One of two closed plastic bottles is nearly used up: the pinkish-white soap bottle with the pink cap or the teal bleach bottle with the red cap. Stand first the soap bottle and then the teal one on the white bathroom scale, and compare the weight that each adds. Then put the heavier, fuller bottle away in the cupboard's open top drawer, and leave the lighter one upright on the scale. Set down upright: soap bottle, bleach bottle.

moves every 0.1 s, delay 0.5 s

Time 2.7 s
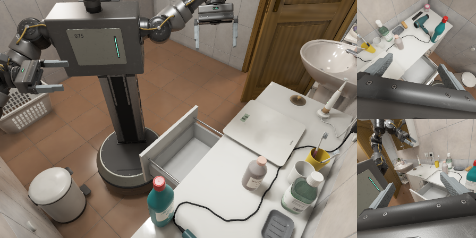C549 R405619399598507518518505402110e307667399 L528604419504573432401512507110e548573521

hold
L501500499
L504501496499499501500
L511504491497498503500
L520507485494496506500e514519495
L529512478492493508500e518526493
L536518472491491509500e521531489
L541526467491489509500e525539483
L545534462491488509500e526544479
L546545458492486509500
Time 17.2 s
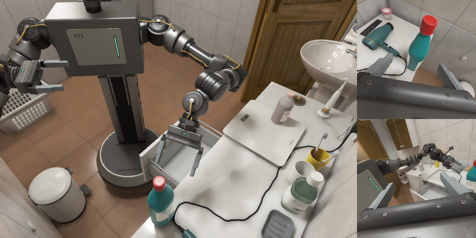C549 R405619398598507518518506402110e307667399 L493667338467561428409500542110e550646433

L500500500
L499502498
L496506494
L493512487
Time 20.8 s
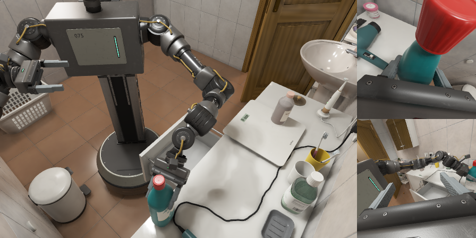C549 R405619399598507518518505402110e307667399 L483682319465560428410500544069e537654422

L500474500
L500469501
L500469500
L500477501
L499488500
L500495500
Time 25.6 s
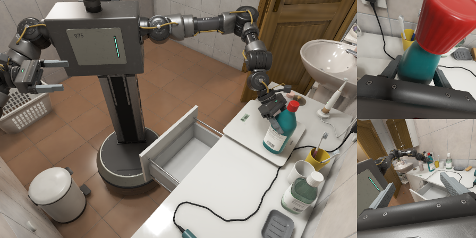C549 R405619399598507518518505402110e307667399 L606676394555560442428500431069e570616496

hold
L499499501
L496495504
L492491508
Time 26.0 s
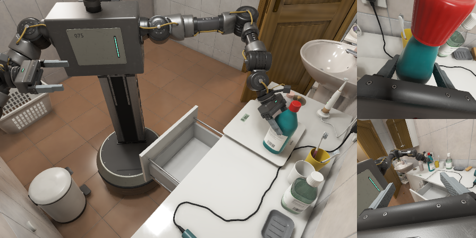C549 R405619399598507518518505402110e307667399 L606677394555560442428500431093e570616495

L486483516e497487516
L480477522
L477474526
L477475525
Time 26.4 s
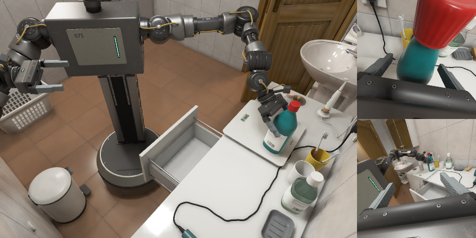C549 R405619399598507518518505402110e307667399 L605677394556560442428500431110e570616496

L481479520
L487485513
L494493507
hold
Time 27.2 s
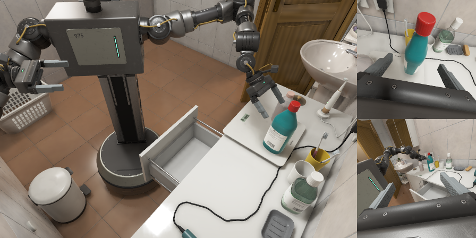C549 R405619399598507519518505402110e307667399 L593663407556560442428500431110e566604508

L499503513501498501500
L500505528501495501500
L500509543501493501500
L506512554501491501500
L514515558501489502500
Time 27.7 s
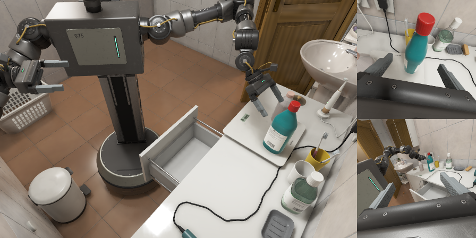C549 R405619399598507518518505402110e307667399 L592663408556560442428500431110e566604508

L524516554502489502500
L535517546502489502500
L537515534501491502500
L532511523501493501500
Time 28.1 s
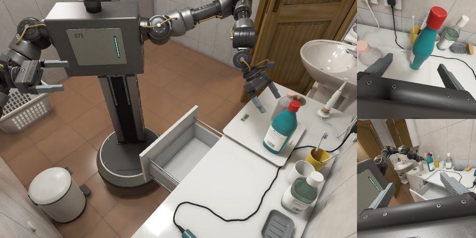C549 R405619399598507519518505402110e307667399 L592665420559561447433500426110e561597517

L520506513
L509502506501498500500
hold
hold
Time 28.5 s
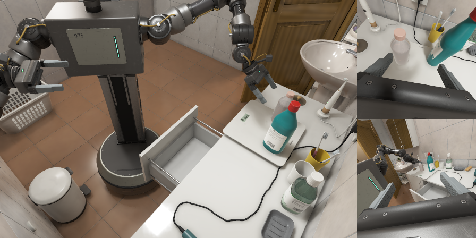C549 R405619399598507518518505402110e307667399 L602671439564563457444500417110e557594525

hold
L504505497e503507499
L509510494
L516516489
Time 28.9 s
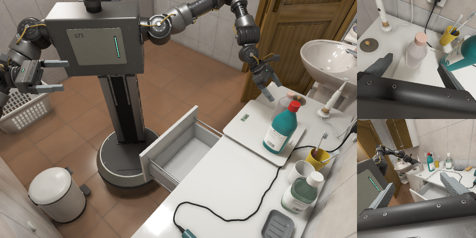C549 R405619399598507518518505402110e307667399 L609674444566564460448500414110e557594525

L521520487
L524523485
L523522486
L519519488
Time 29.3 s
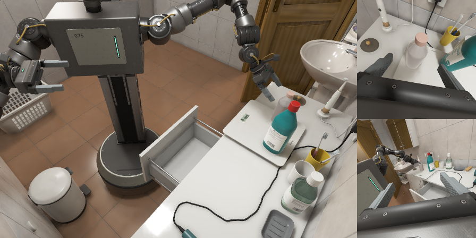C549 R405619399598507518518505402110e307667399 L610675444566564461448500414110e558596525

L515516490
L511511493
L508508495
L505504497
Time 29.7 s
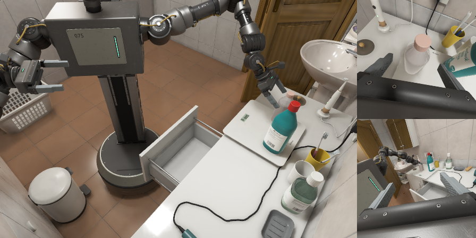C549 R405619399598507518518505402110e307667399 L618683439565565461448500414110e562602518

hold
hold
L499499500500500500460
L499499500500500500460
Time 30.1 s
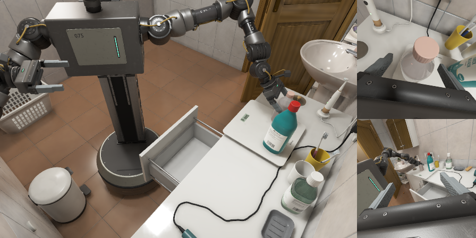C549 R405619399598507518518505402110e307667399 L624688435566565461448500414110e565606513

L500499500500500500460
L500500500500500500460
L500500500500500500460
L500500500500500500460
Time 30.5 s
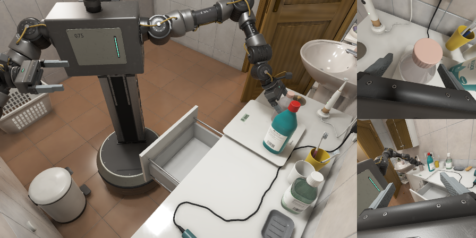C549 R405619399598507518518505402110e307667399 L624689435566564461448500414110e565607513

L500500500500500500490
L500500500500500500490
L500500500500500500490
hold
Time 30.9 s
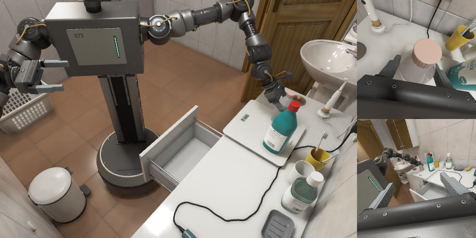C549 R405619399598507518518505402110e307667399 L624689435566564461448500414068e565607513

hold
hold
hold
L500493500
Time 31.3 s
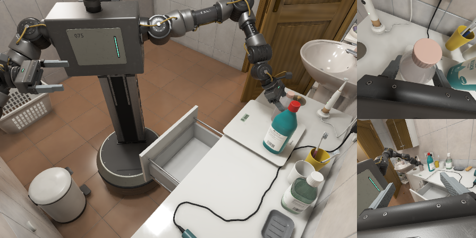C549 R405619399598507518518505402110e307667399 L624689435565564461448500414068e565607513

L500486500
L500473500
L499467501
L499467501
L499475501
L499486500
hold
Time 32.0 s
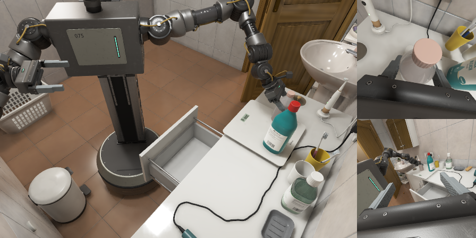C549 R406619399598507518518505402110e307667399 L625687434565565461448500414068e564605514

hold
hold
hold
hold
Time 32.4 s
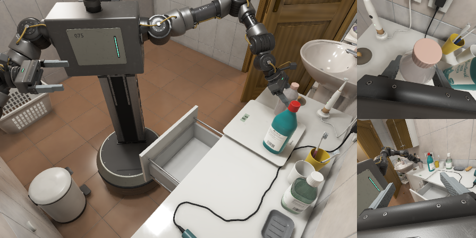C549 R405619399598507518518505402110e307667399 L624676435565565461448500414068e563602517

hold
hold
L499498500
Le500504502
hold
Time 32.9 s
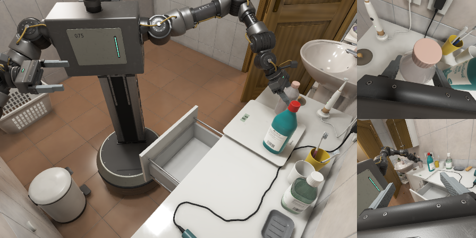C549 R405619399598507518518505402110e307667399 L624675435565565461448500414068e563602517

hold
hold
L492498498499503500500
L483499495499507500500
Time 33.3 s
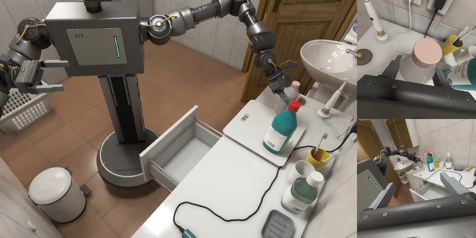C549 R406619399598507518518505402110e307667399 L624675435565565461448500414068e563602517

L469499490500512499500
L458499486500517500500
L451499484500520500500
L448500483500522500500
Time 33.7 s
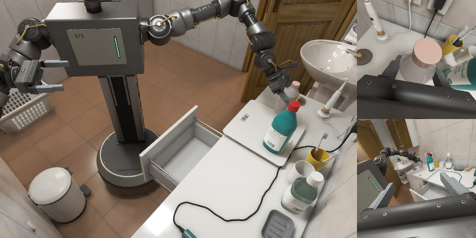C549 R406619399598507518518505402110e307667399 L624675434565565460447500415068e563603517

L447500483500522500500
L447500483500522500500
L447500484500522500500e498503506
L446500484500522500500
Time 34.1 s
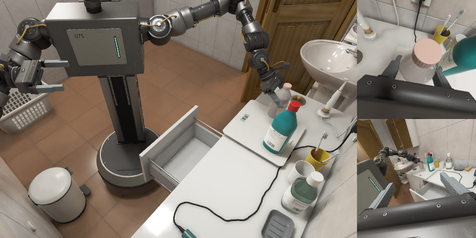C549 R406619399598507519518505402110e307667399 L610675429556564448432500427068e561600521

L447499484500522500500
L447500484500522500500
L446500484500522500500
L446500485500522500500
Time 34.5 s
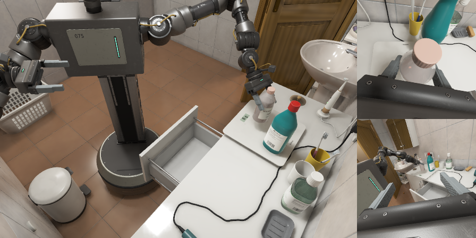C549 R405619399598507518518505402110e307667399 L590676422539564434414500449068e559600523

L447499485500522500500
L446499485500522500500
L446500486500521501500
L447500486500521501500
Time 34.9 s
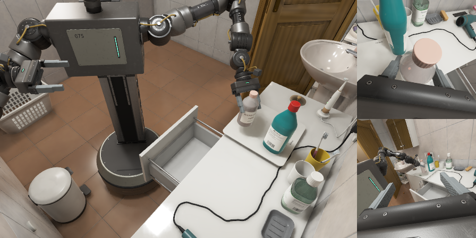C549 R405619399598507518518505402110e307667399 L570676416518564426403500476068e560601523

L447500487500522500500
L447499487499522500500e509519478
L446500488500522500500
L446500487500522500500
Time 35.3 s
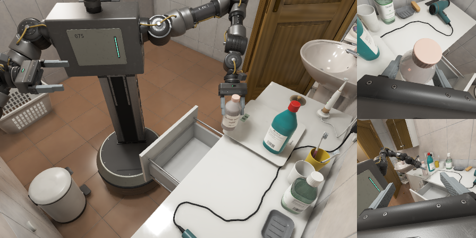C549 R405619399598507518518505402110e307667399 L549677410496565424400500505068e563603518

L447502487500522500500
L446506487500521500500
L450518488500518500500
L456531490500514501500
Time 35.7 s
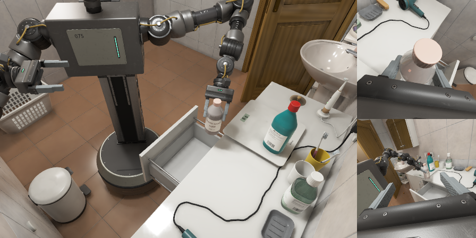C549 R405619399598507518518505402110e307667399 L529677404474564428406500533068e566610510

L470546493
L485555496500500500500
L495561500500495500500
L501561501500492500500
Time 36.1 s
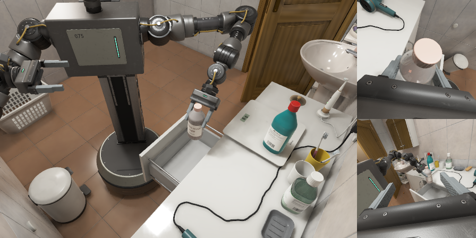C549 R405619399598507518518505402110e307667399 L509680399456565438418500558068e570620495

L503562501500492500500
L503563500500492499500
L503563500500492499500e491537487
L503562501500492500500e489537487
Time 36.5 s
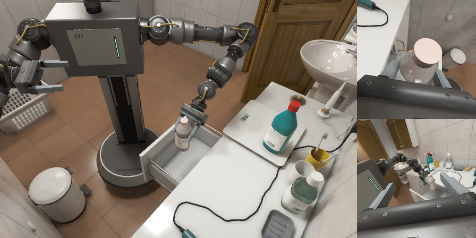C549 R405619399598507518518505402110e307667399 L501700396453564439421500561068e570632484

L503559501500493500500e487537489
L502555502
L502546502501497499500
L502536501
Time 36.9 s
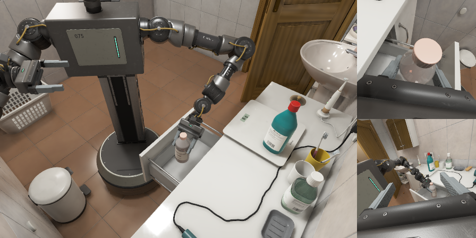C549 R405619399598507518518505402110e307667399 L501724396459564435415500553068e567646479

L502525501
L501518501
L501513501500500500500
L500509501
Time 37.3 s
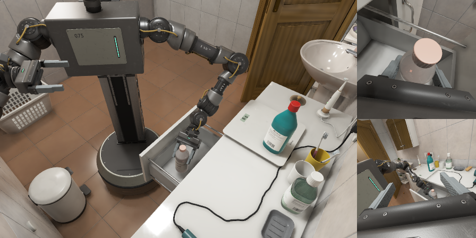C549 R405619399598507518518505402110e307667399 L501746396463564433412500548068e562660475

L500504500
hold
L500501501
hold
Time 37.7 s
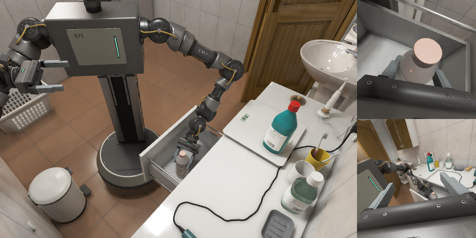C549 R405619399598507518518505402110e307667399 L502754396464564433412500547068e559665474

hold
L500502501500500500540
L500502501500500500540
L500502500500500500540
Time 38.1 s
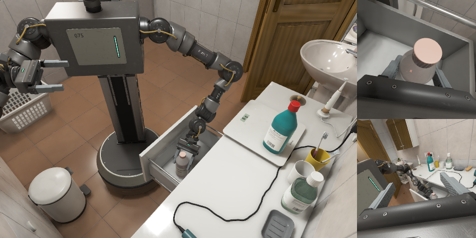C549 R405619399598507518518505402110e307667399 L502755396464564432412500547068e559666474

L500500499500500500533
hold
hold
L500495501
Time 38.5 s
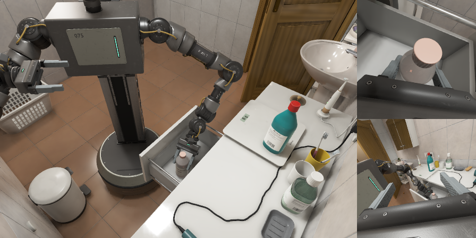C549 R405619399598507518518505402110e307667399 L502756396464564433412500547077e559666474

L501488503
L503476505
L505463508
L506452511500501500500
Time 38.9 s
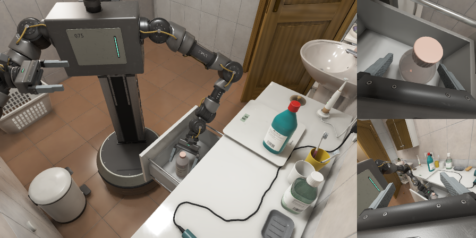C549 R405619399598507518518505402110e307667399 L502756396464564433412500547110e559666474

L505446514500502500500
L504445516500504500500
L504445518500506500500
L504445521500508500500
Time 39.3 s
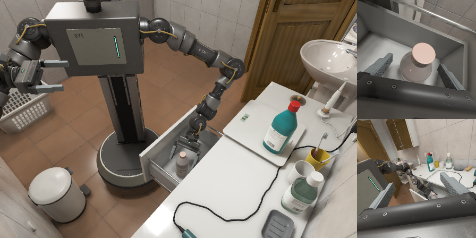C549 R405619399598507518518505402110e307667399 L503748398464564432412500547110e562660477

L504446523500510501500
L503447524500511501500
L502450525500512501500
L501458522500511500500
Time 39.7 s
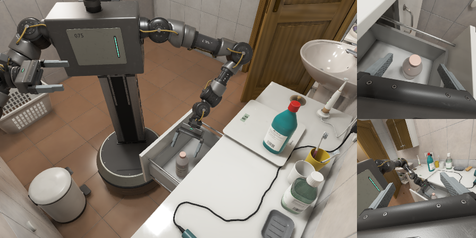C549 R405619399598507519518505402110e307667399 L504727404461565434414500551110e568643484

L501469516500509500500
L501481509
L501492504
hold
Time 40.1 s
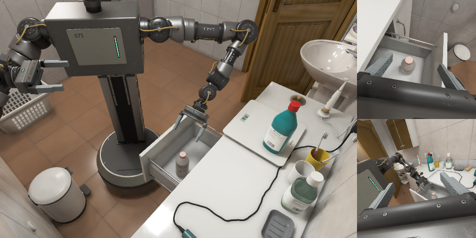C549 R405619399598507519518505402110e307667399 L506706413453564440422500562110e570623494

hold
L500500500500501500500
hold
hold
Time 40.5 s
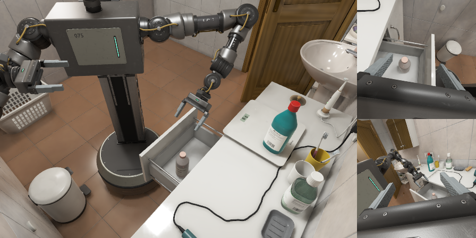C549 R405619399598507518518505402110e307667399 L506698418448564444427500568110e569614499

hold
hold
hold
hold
hold
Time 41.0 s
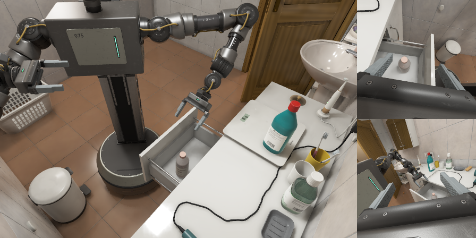C549 R405619399598507518518505402110e307667399 L506698418448564444427500569110e569614499

hold
hold
hold
hold
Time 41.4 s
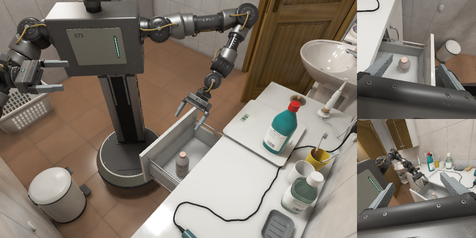C549 R405619399598507518518505402110e307667399 L506698418448564444427500569110e569614499

hold
hold
hold
hold
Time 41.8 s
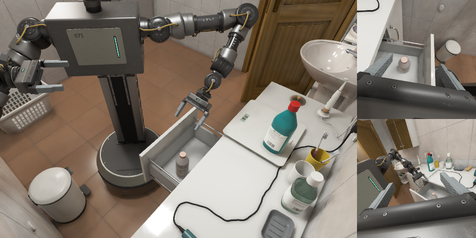C549 R405619399598507518518505402110e307667399 L506698418448564444427500569110e569614499

done
